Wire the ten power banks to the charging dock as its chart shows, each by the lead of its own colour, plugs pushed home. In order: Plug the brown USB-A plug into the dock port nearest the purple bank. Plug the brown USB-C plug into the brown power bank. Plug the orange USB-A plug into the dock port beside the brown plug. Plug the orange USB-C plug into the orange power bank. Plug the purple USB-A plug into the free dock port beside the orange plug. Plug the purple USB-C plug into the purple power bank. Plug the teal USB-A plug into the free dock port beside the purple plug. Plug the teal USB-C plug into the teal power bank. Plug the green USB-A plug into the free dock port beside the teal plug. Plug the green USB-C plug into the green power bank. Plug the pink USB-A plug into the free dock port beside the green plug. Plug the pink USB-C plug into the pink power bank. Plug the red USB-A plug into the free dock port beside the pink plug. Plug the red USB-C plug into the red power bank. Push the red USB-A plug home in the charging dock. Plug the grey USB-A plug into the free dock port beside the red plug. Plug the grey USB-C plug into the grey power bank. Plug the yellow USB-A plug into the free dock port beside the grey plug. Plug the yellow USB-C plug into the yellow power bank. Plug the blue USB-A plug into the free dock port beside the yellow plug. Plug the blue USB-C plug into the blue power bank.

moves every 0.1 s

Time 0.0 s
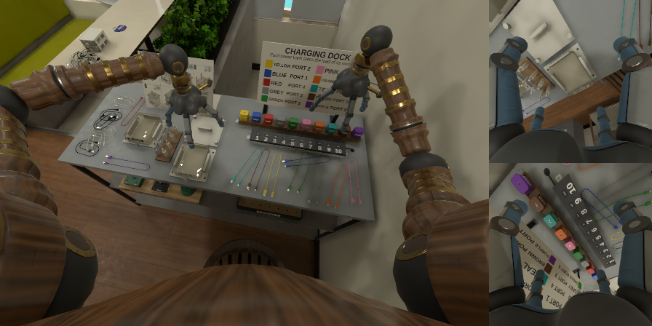C561 R598655403500600500400500501196t500390679i609500679m500609679r391500679e624622309 L444658384500600500600500499195t500610679i610500679m500390679r390500679e359576324 E501561

R500499499 L500499499
hold
L503499498500501499500
L507498496500501497500
L513497494499502495500e502500502
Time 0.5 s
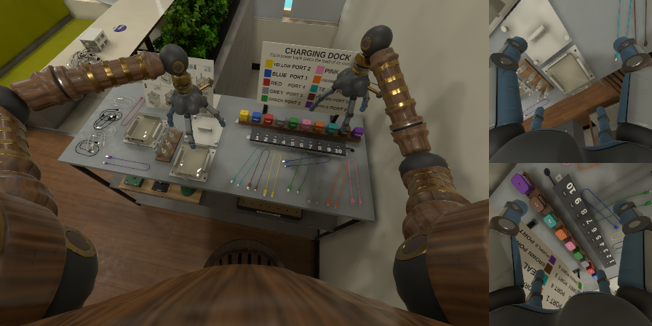C561 R598655403500600499400500501196t500390679i609500679m500609679r391500679e624622309 L447658383503600500600497498195t500610679i610500679m500390679r390500679e359576324 E501561

L518496493498503492500e503498503
L523495492498504490500e502499502
L527492491498505488500e501501501
L532489489498505487500e502501502
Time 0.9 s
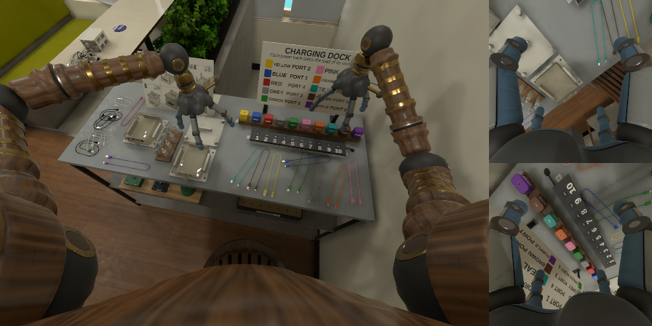C561 R598655403500600499400500501196t500390679i609500679m500609679r391500679e624622309 L458655380518598496598482492195t500610679i610500679m500390679r390500679e360575324 E501561

L536486488498505485500e502500502
L540482487498506482500e501500501
L543478486499506480500e500500500
R499499498 L545473486499505479500e500501500
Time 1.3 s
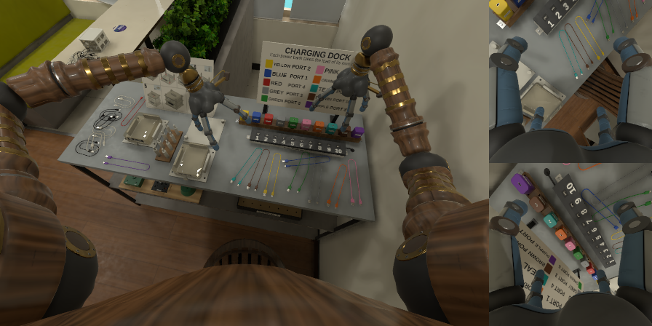C561 R598655403500600499400500501196t500390679i609500679m500609679r391500679e624622309 L477647374542590491589457484195t500610679i610500679m500390679r390500679e360574324 E501561

L546467486499504477500e502502501
L547462487499503476500e500501500
L546457489499502475500e500502500
L545452491499501474500e500503500
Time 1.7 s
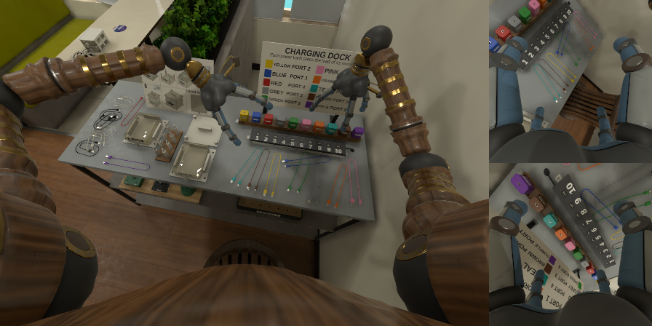C561 R598655403500600499400500501196t500390679i609500679m500609679r391500679e624622309 L499629370569571488569430482195t500610679i610500679m500390679r390500679e360572325 E501561

L542448493500499474500e502504501
L538444497500497474500e499504499
L533442501500495474500e501505500
L528441506501493475500e501506500
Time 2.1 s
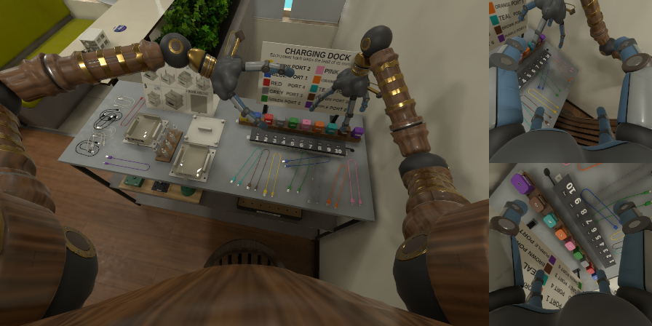C561 R598655403500600499400500501196t500390679i609500679m500609679r391500679e624622309 L515604370591541492540410484195t500610679i610500679m500390679r390500679e360570325 E501561

L523442510500490476500e501506500
L517443515499488477500e501506500
L511447520499486479500e501506500
L506453523499485482500e501509500
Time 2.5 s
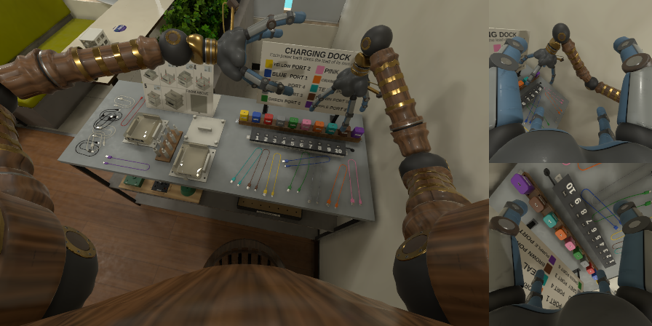C561 R598655403500600499400500501196t500390679i609500679m500609679r391500679e624622309 L523580378599512509513401490195t500610679i610500679m500390679r390500679e360568325 E501561

L501459526498483485500e501509500
L497466527497482487500e502507501
L493473528496482489500e501504501
L489481528495482493500e502506501
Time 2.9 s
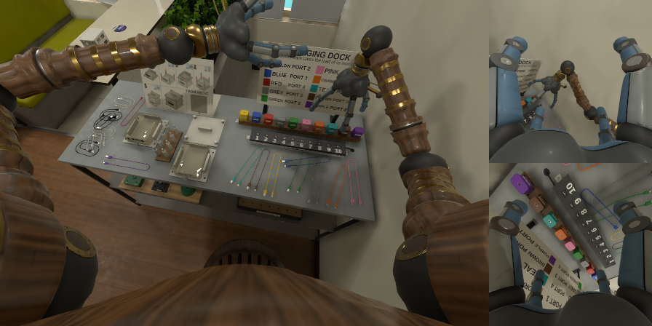C561 R598655403500600499400500501196t500390679i609500679m500609679r391500679e624622309 L521566391594498533499400497195t500610679i610500679m500390679r390500679e360568325 E501561

Re499498503 L487488527494482496500e502504501
L484496529492480498500e503503502
L482504525492481501500e503500502
L482509519492483503500e503501502
